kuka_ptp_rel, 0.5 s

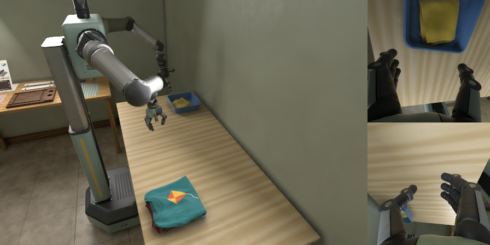R joints 55 67 -89 133 -62 -33 -36, 330 -236 167, 12 14 -98, -99 1 -12, 51, tips 0 -35 145, 23 34 147, 0 34 147, -23 34 147. L joints 86 49 -116 98 -49 -4 -127, 529 241 164, 11 -19 -98, 9 -98 20, 126, tips 0 74 145, 23 -72 147, 0 -72 147, -23 -71 147. Torso joints 921. Base. Camera 128 -1261 897, 28 77 -57, 94 -34 0

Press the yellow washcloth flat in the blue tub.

R: PTP_REL {A1 0.24, A2 0.82, A3 0.19, A4 2.03, A5 -0.73, A6 -0.89, A7 1.29}
R: GRIP(58.0)
R: SET_thumb({thumb_x 0.0, thumb_y -3.8, thumb_z 0.0})
R: SET_index({index_x 0.0, index_y 3.9, index_z 0.0})
R: SET_middle({middle_x 0.0, middle_y 3.9, middle_z 0.0})
R: SET_ring({ring_x 0.0, ring_y 2.5, ring_z 0.0})
L: PTP_REL {A1 0.53, A2 6.21, A3 0.40, A4 12.32, A5 -1.80, A6 -6.83, A7 7.01}
L: GRIP(125.7)
L: SET_thumb({thumb_x 0.0, thumb_y 1.1, thumb_z -0.1})
L: SET_index({index_x 0.0, index_y -1.1, index_z -0.1})
L: SET_middle({middle_x 0.0, middle_y -1.1, middle_z -0.1})
L: SET_ring({ring_x 0.0, ring_y -1.2, ring_z 0.0})
